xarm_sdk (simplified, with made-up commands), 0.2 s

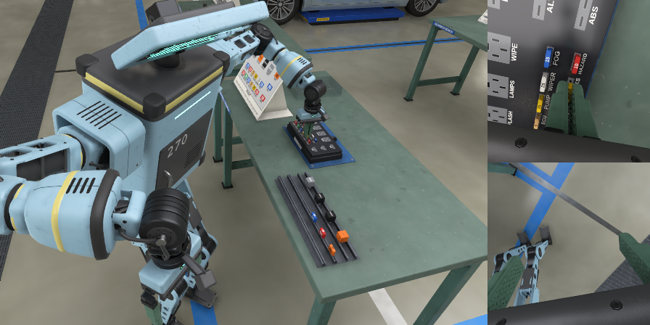R 372 -425 332, 0 0 -100, 0 -100 0, 110. L 305 570 75, 0 0 -100, -71 -70 0, 4. Base. Camera 633 -694 952, -34 69 -64, 88 47 4
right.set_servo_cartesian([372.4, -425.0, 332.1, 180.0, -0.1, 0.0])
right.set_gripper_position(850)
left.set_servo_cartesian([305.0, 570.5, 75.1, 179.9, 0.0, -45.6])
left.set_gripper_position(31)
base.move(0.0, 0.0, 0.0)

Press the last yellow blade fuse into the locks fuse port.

left.set_servo_cartesian([304.9, 569.9, 71.2, 179.9, 0.0, -45.6])
left.set_gripper_position(0)
base.move(-0.1, 0.0, 0.0)
